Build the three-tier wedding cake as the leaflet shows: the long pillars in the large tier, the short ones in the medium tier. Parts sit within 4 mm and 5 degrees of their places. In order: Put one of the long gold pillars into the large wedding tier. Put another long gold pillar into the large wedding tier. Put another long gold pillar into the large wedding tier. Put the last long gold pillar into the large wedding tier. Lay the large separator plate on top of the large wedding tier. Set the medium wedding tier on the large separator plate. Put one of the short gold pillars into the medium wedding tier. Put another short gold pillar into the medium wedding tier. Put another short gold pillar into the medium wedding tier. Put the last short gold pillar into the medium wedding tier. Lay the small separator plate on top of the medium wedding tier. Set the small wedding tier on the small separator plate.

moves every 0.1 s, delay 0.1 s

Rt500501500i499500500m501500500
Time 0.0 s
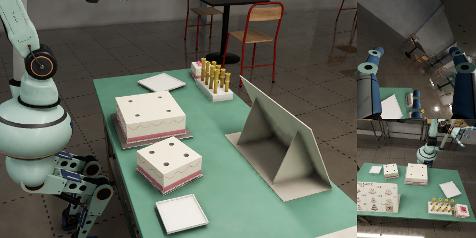C529 R420560670515506599596473487142t500418647i571541647m429541647e335529575

R504503499499501501500t500512500i490494500m510494500
R510507498498502503500
R519512496497504505500t500511499i491495499m509495499
R526516495496506507500t500507499i491495499m509495499
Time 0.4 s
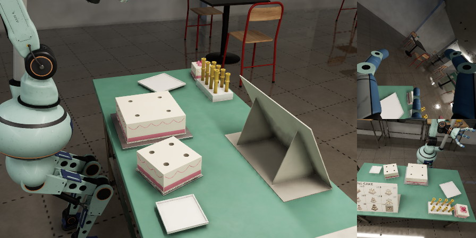C529 R424563669518510598596477485124t500430647i561535647m439535647e338528577

R530519494496507508500t500506500i490495500m510495500
R531520493496507508500t500505500i490494500m510494500
R531521493495507508500t500506500i489494500m511494500
R531520493495507509500t500507500i490494500m510494500
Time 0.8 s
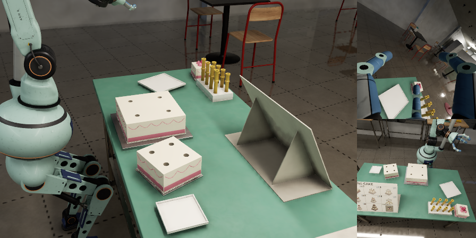C529 R440572666526520594596489476098t500439646i547528647m453528647e346527583

R531520493496506508500t500508500i490494500m510494500
R532521493496507508500t500508500i490494500m510494500
R532521493495507508500t500509500i490494500m510494500
R530520493495507508500t500509500i490494500m510494500
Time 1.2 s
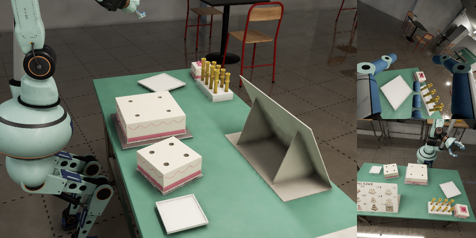C529 R454582662532530590594499467074t500449647i536521647m464521647e356526588

R531520493496507508500t500510500i490494500m510494500
R530520494496507508500t500512500i490494500m510494500
R531521493496507508500t500512500i490494500m510494500
R531520493496507508500t500512500i495497500m504497500
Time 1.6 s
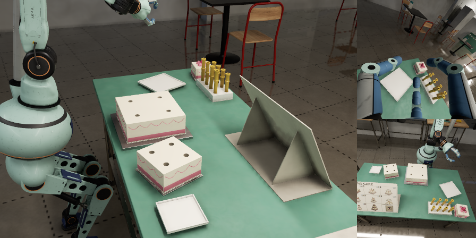C529 R465590660536538586591507459050t500461647i526515647m474515647e368526591

R531520493496507508500t500512500i496498500m504498500
R530521493496506507500t500502500i496498499m505498499
R530521493496506507500t500509497i485491494m516491494
R531521492496507508500t500504499i495497498m504497498
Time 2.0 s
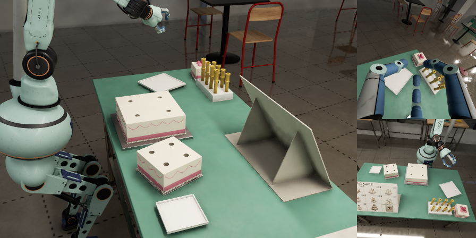C529 R479599657538547580585515450033t500470646i519511645m481511646e380529593

R531521492496507508500t500512497i489494495m510494495
R530521493496507507500t500500502i508505503m492505503
R530521493497507506500
R530521493497507507500t500496502
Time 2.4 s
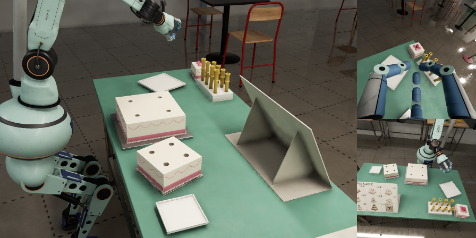C529 R492608653540555573578522441028t500476646i518510645m482511645e392533595

R531522493496507507500
R530521493497507506500
R530522493497507506500
R530522492497507507500
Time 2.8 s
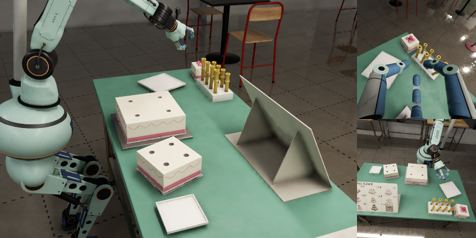C529 R505618650540563566569526433035t500475647i522513646m479513646e404539597

R530522492497508507500
R530522492497508506500
R530523493497507505500
R529523493497507505500
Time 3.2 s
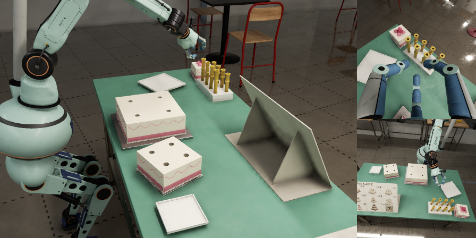C529 R519628646540570559559530425035t500475647i522513646m478513646e416547598

R529523493497507506500
R529523493497507506500
R527521493498507505500
R523518494498507503500
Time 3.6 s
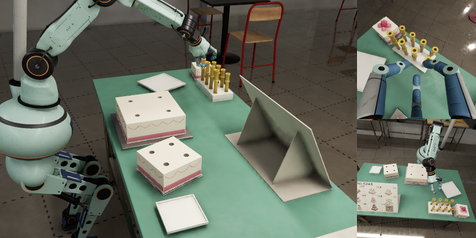C529 R531638643539576553548532418035t500475647i522513646m478513646e427557599

R517514495498505502500
R511509498499503502500
R507505498
hold
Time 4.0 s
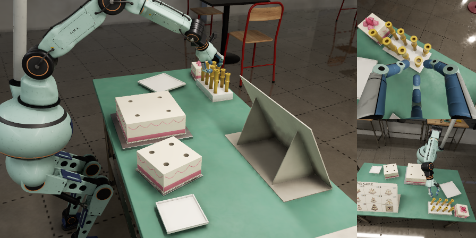C529 R537642641539578549543532415035t500475647i522513646m478513646e432563599

hold
hold
hold
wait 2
R502511502
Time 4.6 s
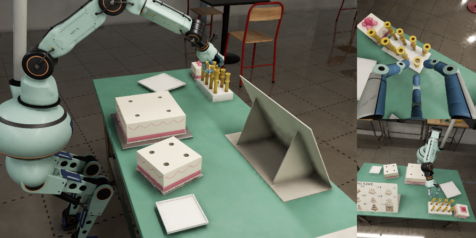C529 R536642641539578549543532415035t500475647i522513646m478513646e432563599

R505522504500500499500
R507525506
R506521507
R505516506
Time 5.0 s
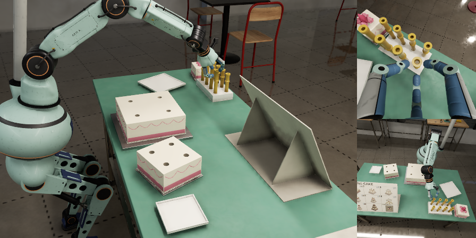C529 R539651643540577549543531415035t500475647i522513646m478513646e436569601

R504512505
R502506503
hold
hold
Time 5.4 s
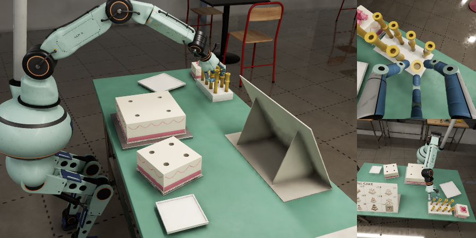C529 R540655645540577549543531415035t500475647i522513646m478513646e437571601

Rt500506500i495497500m505497500
Rt500512500i490494500m510494500
Rt500512500i490494500m510494500
Rt500503499i496498499m504498499
Rt500505497i493495496m507496496
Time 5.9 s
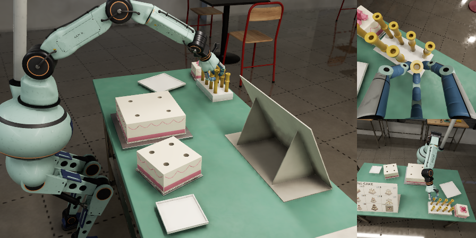C529 R540655645540577549543531415018t500484647i515509647m486509647e437571601

Rt500509494i488492492m511493493
Rt500507497i491494495m507496496
Ri492495496
hold
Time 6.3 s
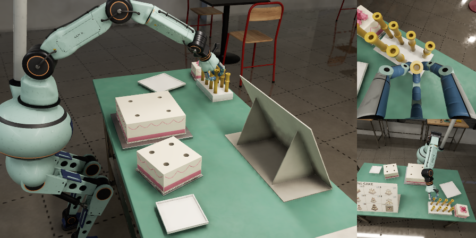C529 R540655645540577549543531415017t500484646i514508646m487508646e437571601

hold
R500492500501500500500
R500483500
R500474499
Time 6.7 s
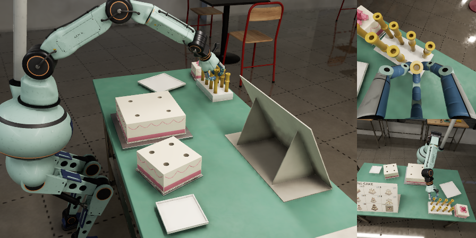C529 R540653645540577550543532416017t500484646i514509646m487508646e436570601

R497468497500501500500
R486468490499504501500
R474470481498506502500i493493496m503497499
R464475474498506502500
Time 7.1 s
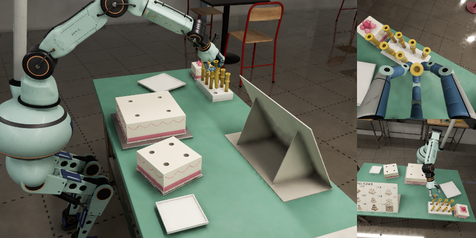C529 R536640642541578547539532414015t500484646i514509646m488507645e428558599

R460480470498506502500t500508496i491492494m505496497
R458482469498506502500t500509495i490491493m507496496
R457483468498506503500t500510495
R457484468498506503500
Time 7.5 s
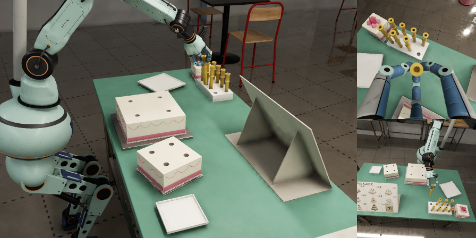C529 R519631629544580542531530410014t500484646i513508645m489506645e411543595

R457485468498505503500i490490494
R456487468497505503500
R456489468497506503500
R454493467498506503500
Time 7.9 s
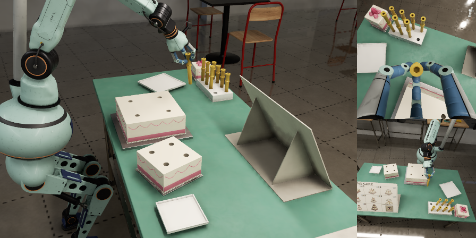C529 R498624614545582535521528406014t500484646i514508646m489506645e393533593

R455498468498506503500
R456504469498507503500
R459508472498506503500
R470508480499504503500
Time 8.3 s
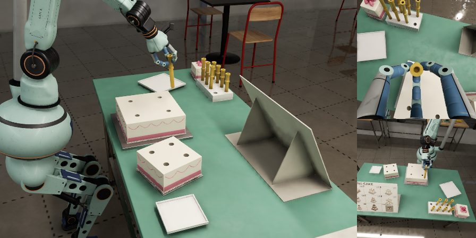C529 R481625602546584530512527405014t500484646i514508646m489506645e377528592

R481507487499503502500i490489493m506496497
R491504494
hold
hold
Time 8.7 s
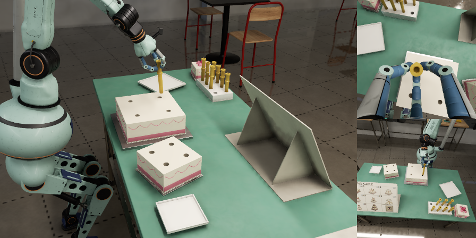C529 R474627598545585528508527404014t500484646i514508646m489506645e374527593

hold
Rm505497498
hold
hold
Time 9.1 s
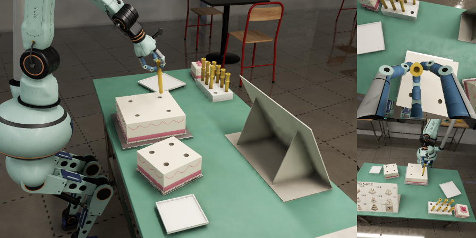C529 R474627598545585527508527404014t500484646i514508646m489506645e374527593

R501503499499497502500
R501506499498495504500
R502507499499494504500
R501506500499495504500
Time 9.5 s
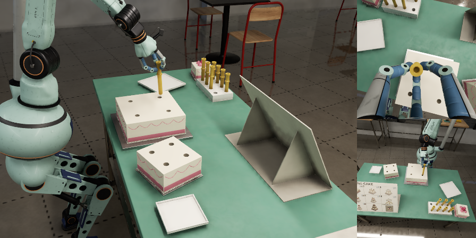C529 R474629597540587528512525404014t500484646i514508646m489506645e378528592

R501507500499497502500
R500509500t501511495i490488493m504497498
R500509500
R500507500
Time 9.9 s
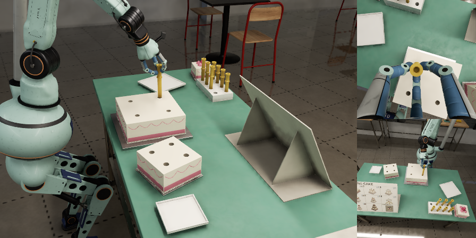C529 R474632597537588529515525404014t500484646i514507646m489506645e381529592

R500504500
hold
hold
Rt501510495m503497499
R500502500
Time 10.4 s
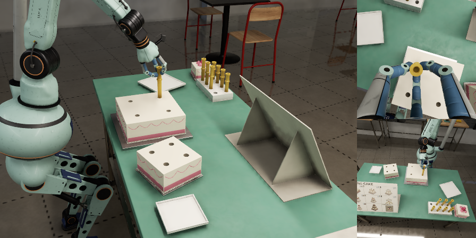C529 R474634597537588529515525404014t500484646i514507646m489506645e381529592

R500511500
R500522500
R500531500
R500535500
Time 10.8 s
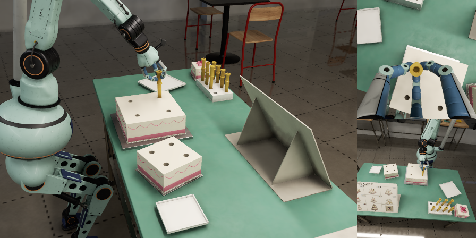C529 R474644597537588529515525404014t500484646i514507646m489506645e387530591

R499531500
R499524500t501511494m502497498
R499516500
R500510500
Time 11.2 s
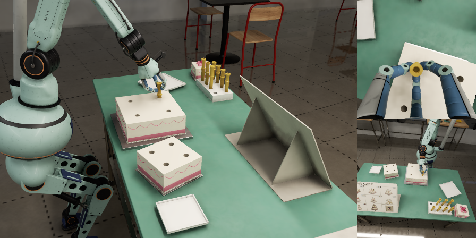C529 R474653597537588529515525404014t500484646i514507646m489506645e395533590

R500504500
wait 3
Rt500505498i494494497m501499500
Rt500501500i499500500m501500500
Rt500498500i502501500m498501500
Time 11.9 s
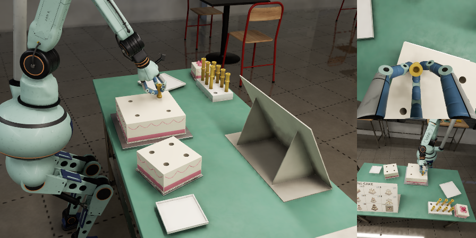C529 R474654597537588529515525404016t500483646i515507646m489506645e395533590

Rt500496500i504502500m496502500
Rt500493500i506504500m491505501
Rt500493500i506504500m491505501
Rm493504501
Rt500498500
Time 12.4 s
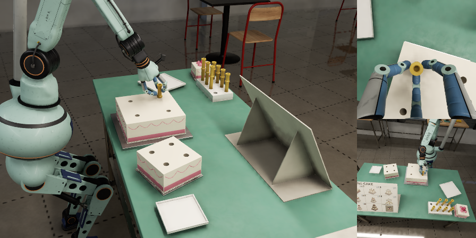C529 R474654597537588529515525404031t500476646i521511646m481511645e395534590

Ri500501501m498501501
Rt500500501m499501501
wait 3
R497489497
R493478494
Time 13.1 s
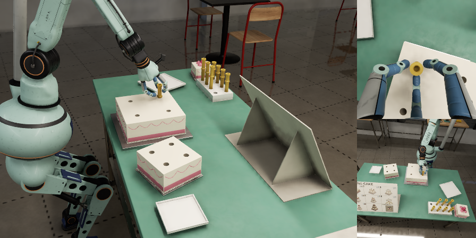C529 R474654597537588529515525404035t500475647i522512647m478513647e394533590

R491471493
R493470496500499500500
R502471502501498499500
R512475511501496499500
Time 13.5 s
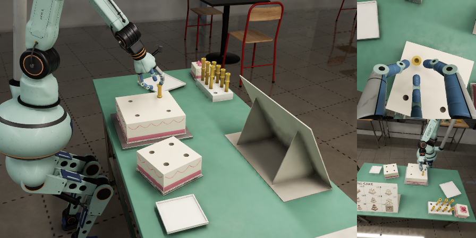C529 R471641595537588529516525405035t500475647i522512647m478513647e383529591

R524482523502495498500
R533488531503494498500
R536495534503495498500
R538500536503495497500
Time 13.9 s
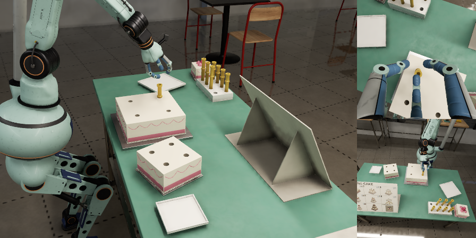C529 R482634605537586535524527407035t500475647i522512647m478513647e390531592

R538504536503496497500
R538507536502496497500
R538508536502496497500
R537509536503496497500
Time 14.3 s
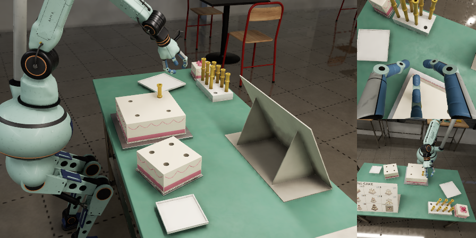C529 R498636621537584539531529409035t500475647i522512647m478513647e404538594

R538510535503496497500
R538510535502497496500
R538510536502497496500
R536509536503497496500
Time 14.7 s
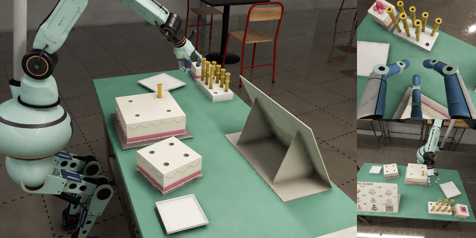C529 R517640638538581544537530412035t500475647i522512647m478513647e417548599

R535509534503497497500
R533508532503497497500
R524506523502498497500
R515504515502499497500
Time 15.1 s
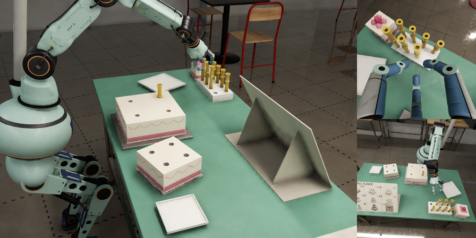C529 R529642650539579548542531415035t500475647i522512647m478513647e428559603

R508502507501499498500
hold
hold
hold
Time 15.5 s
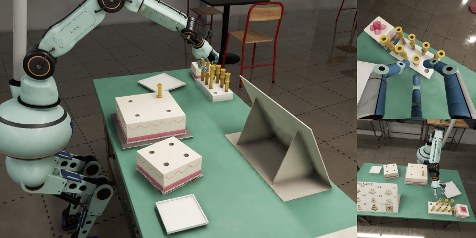C529 R532643653540578549543531415035t500475647i522512647m478513647e429561604

hold
hold
hold
R503510504501500500500
R505519508
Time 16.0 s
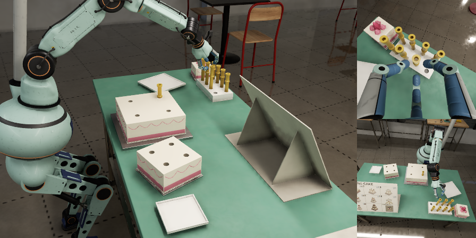C529 R532644654540577550543532416035t500475647i522512647m478513647e430562604

R507523509
R506520509
R505515507
R504512504
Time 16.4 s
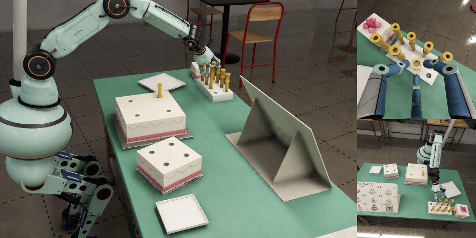C529 R535654657540577550543532416035t500475647i522512647m478513647e434569606

R502507502
hold
hold
hold
Rt500513500i489494500m511494500
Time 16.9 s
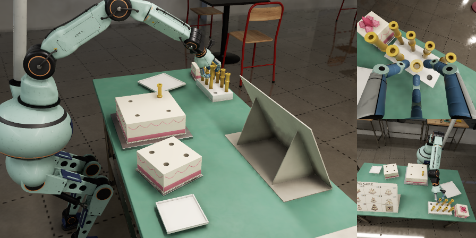C529 R535655658540577550543532416035t500475647i522512647m478513647e435570607

hold
Rt500505499i497498499m504498499
Rt500504497i493496496m506497496
Rt500508495i488492493m509495494
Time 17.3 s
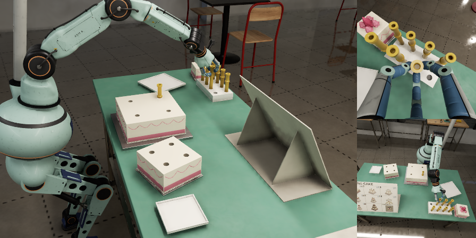C529 R535655658540577550543532416019t500483647i516510647m486508647e435570607

Rt500511495i486491492m512493493
Rt500508496i490493494m509495495
Rt500507497i492494496m507496497
hold
hold
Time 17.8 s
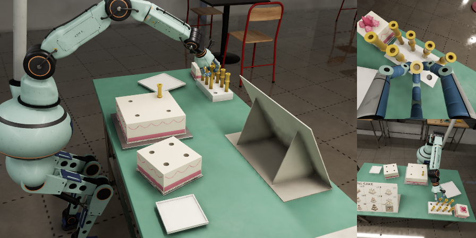C529 R535655658540577550543532416016t500484646i514509646m488507645e435570607

R500492500
R500484500
R500475500
R499470497500502500500
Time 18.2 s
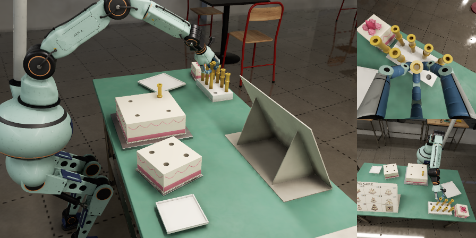C529 R535647658540577550543532416015t500484646i514509646m488507645e433567606

R492468485499506501500
R484470472499509502500i492492495m504498498
R479476462498510502500
R476482457498510502500t500508496i491491494m506496497
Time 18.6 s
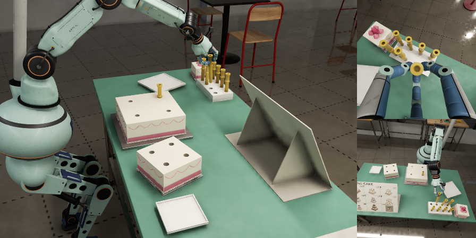C529 R528635644545579542531531410014t500484646i514509646m489506644e424555602

R475486454498510502500t500510495i489490493m507496496
R475488454498509502500m507495496
R474488454498509503500i489490493
R474488453498509503500i489489493
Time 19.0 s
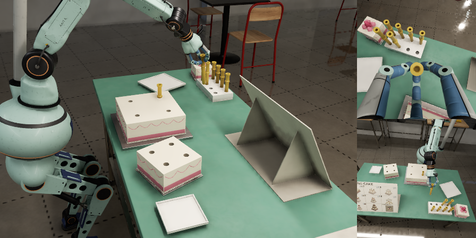C529 R517630625548581535517530406014t500484646i514508646m489506644e411543596

R474488453498509503500
R474488453498509503500
R474489453498510503500
R473490453498510503500
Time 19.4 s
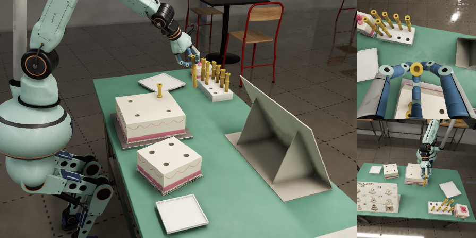C529 R506625604549583526503529404014t500484646i514508646m490506644e399535592

R473493453499510503500
R473495452499510503500
R474498453498510503500
R473502452498510503500
